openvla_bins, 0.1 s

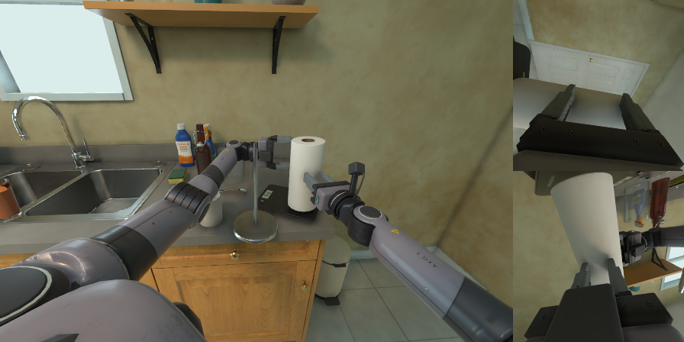R 168 19 554, -22 -42 88, -97 9 -21, 34. L 130 -59 640, 99 5 -12, -1 -90 -43, 81. Camera 1330, 0 -90 -43

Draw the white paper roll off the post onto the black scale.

129 133 130 128 128 128 92 129 132 130 128 128 128 221
